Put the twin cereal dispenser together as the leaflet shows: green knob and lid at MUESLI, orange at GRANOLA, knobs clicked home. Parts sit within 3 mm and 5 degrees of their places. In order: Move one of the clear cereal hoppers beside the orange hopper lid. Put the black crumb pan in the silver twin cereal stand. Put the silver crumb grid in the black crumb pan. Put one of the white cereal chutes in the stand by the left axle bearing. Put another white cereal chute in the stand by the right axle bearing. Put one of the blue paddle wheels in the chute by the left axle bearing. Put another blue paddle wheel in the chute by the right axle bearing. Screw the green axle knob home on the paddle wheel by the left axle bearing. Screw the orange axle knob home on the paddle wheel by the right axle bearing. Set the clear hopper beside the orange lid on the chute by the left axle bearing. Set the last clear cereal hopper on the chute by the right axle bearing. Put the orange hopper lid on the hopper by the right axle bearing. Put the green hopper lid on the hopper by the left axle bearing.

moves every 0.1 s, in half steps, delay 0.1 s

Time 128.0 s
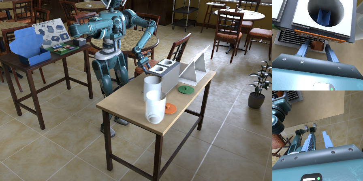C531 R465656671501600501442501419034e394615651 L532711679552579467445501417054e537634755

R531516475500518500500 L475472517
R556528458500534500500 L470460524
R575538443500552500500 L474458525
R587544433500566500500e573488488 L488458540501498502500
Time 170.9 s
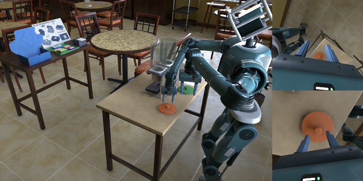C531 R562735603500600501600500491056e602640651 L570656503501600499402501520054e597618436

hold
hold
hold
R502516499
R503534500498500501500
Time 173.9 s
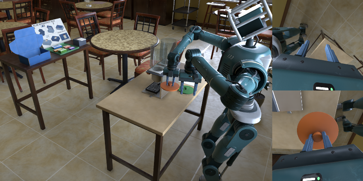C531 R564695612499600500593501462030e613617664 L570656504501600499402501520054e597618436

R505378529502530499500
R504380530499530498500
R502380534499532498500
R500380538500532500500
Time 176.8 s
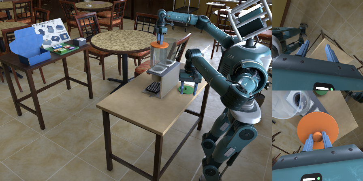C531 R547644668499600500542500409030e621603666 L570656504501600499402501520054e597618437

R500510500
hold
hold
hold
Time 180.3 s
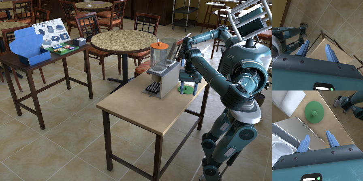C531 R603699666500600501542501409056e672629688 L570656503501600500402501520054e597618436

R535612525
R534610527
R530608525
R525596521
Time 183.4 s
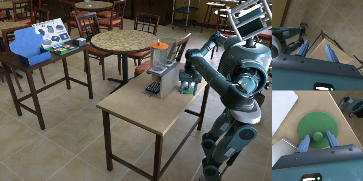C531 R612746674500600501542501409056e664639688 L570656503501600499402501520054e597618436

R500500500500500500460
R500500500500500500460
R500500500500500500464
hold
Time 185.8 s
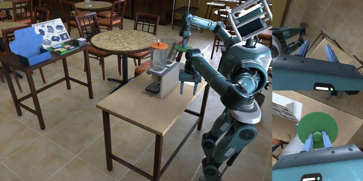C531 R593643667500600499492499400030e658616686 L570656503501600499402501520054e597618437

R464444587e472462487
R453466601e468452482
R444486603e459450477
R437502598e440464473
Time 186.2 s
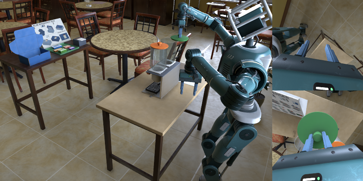C531 R584632686500600498491498400030e651607682 L570656503501600499402501520054e597618436

R444516578
R460528549
R477528529
R491518515
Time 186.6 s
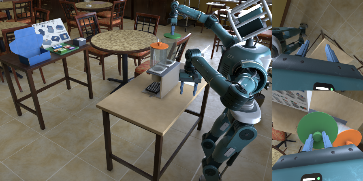C531 R574635699500600498491498400030e641606679 L570656503501600499402501520054e597618437

R495508507
R498504501
hold
hold
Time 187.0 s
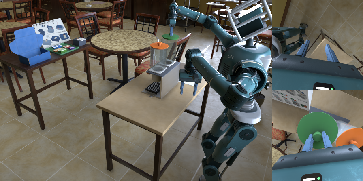C531 R573637701500600499491499400030e641606679 L570656503501600499402501520054e597618437

hold
R486506498502500499500
R476512499
R480516498
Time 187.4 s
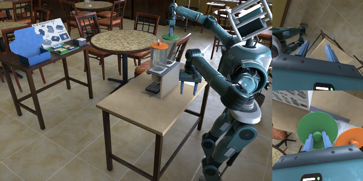C531 R571638700500600499491500400030e638606678 L570656503501600499402501520054e597618437

R493518498
R500522500
R501524502
R500522500
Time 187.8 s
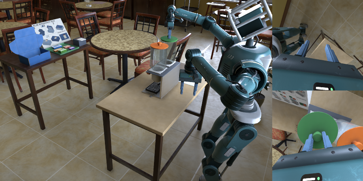C531 R570643700500600500491500400030e638608679 L570656504501600499402501520054e597618437

R500518500
hold
hold
R500504500
hold
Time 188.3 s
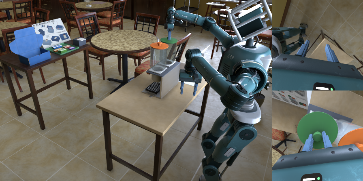C531 R570645700500600500491500400030e639609679 L570656503501600499402501520054e597618437

R500500500
hold
hold
hold
R500500500500500500526
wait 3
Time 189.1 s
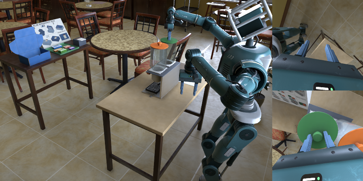C531 R570645700500600500491500400049e639609679 L570656503501600499402501520054e597618437

hold
hold
hold
R500482500
R500462500
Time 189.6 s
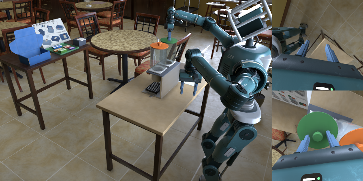C531 R570645700500600500491500400056e639608679 L570656503501600499402501520054e597618437

R502448493
R508446484
R520450461
R534456437e540482509
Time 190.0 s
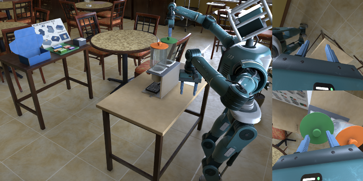C531 R571634698500600500491500400056e639604678 L570656503501600499402501520054e597618437

R546462420e559474510
R550470409e559474507
R545478416e546484507
R537484435e529494505
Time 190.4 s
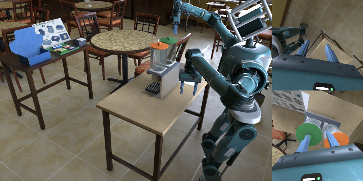C531 R582626679500600500491500400056e651600679 L570656503501600500402501520054e597618437

R521492463
R509498485
R500500497
hold
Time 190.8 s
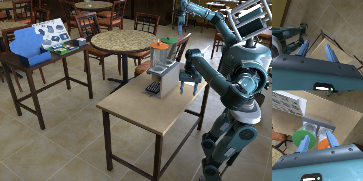C531 R585625674500600500491500400056e653600680 L570656503501600499402501520054e597618437

hold
hold
hold
hold
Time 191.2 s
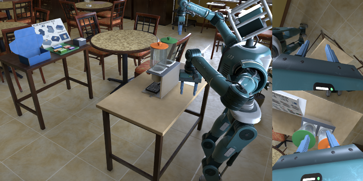C531 R585625674500600500491500400056e653600680 L570656503501600499402501520054e597618437

hold
hold
hold
hold
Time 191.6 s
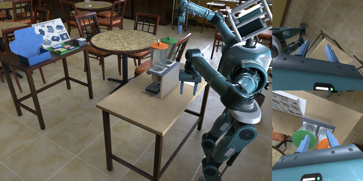C531 R585625674500600500491500400056e653600680 L570656503501600499402501520054e597618437

done
